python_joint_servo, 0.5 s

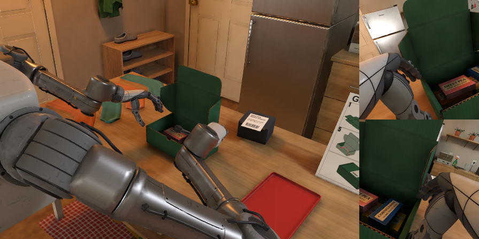R joints 35 48 -57 114 4 -51 86, 663 -127 72, 31 36 -88, 94 1 33, 76, tips 11 5 134, 25 95 135, 7 99 134, -11 97 131. L joints 52 61 -80 117 -1 -43 109, 646 129 92, 28 -39 -88, -94 7 -33, 75, tips 11 -5 134, 24 -94 135, 8 -98 135, -12 -98 132. Torso joints 739. Base. Camera -106 -634 700, 67 55 -50, 65 -76 3
right.servo_j([0.612, 0.838, -0.987, 1.987, 0.073, -0.891, 1.505])
right.gripper.move(0.076)
right.move_thumb(0.011, 0.005, 0.134)
right.move_index(0.025, 0.095, 0.135)
right.move_middle(0.007, 0.099, 0.134)
right.move_ring(-0.011, 0.097, 0.131)
left.servo_j([0.906, 1.062, -1.388, 2.037, -0.023, -0.748, 1.905])
left.gripper.move(0.075)
left.move_thumb(0.011, -0.005, 0.134)
left.move_index(0.024, -0.094, 0.135)
left.move_middle(0.008, -0.098, 0.135)
left.move_ring(-0.012, -0.098, 0.132)
torso.move(0.739)
base.move(0.000, 0.000, 0.000)

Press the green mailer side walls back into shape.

right.servo_j([0.620, 0.835, -0.997, 1.973, 0.100, -0.887, 1.499])
right.gripper.move(0.075)
right.move_thumb(0.011, 0.006, 0.134)
right.move_index(0.026, 0.096, 0.136)
right.move_middle(0.006, 0.097, 0.135)
left.servo_j([0.831, 1.219, -1.320, 2.053, -0.078, -0.549, 1.951])
left.move_thumb(0.011, -0.006, 0.134)
left.move_index(0.025, -0.097, 0.136)
left.move_middle(0.007, -0.097, 0.136)
